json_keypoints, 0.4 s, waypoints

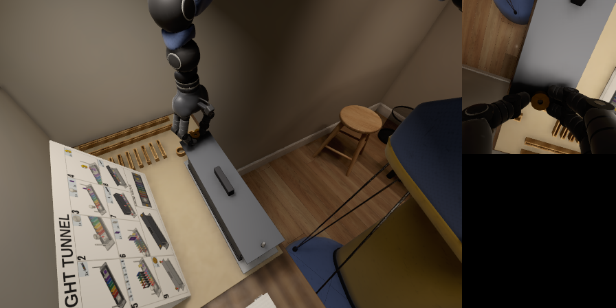R 595 -406 155, 1 0 -100, 79 61 0, 26, tips 0 -26 176, 15 23 178, -15 23 177. Base. Camera 549 94 663, -9 -62 -78, -99 13 1
{"arm": {"points": [593.8, -405.8, 275.2, 576.6, -420.5, 155.1, 613.0, -392.2, 155.3], "thumb": [0.0, -25.5, 176.4], "index": [15.2, 23.3, 178.0], "middle": [-15.2, 22.9, 176.7]}, "base": [0.0, 0.0, 0.000]}

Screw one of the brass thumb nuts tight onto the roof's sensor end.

{"arm": {"points": [595.9, -407.9, 275.2, 593.7, -432.5, 155.3, 599.3, -384.7, 155.0], "thumb": [0.0, -26.5, 176.4], "index": [15.2, 23.6, 178.0], "middle": [-15.2, 23.9, 177.7]}}
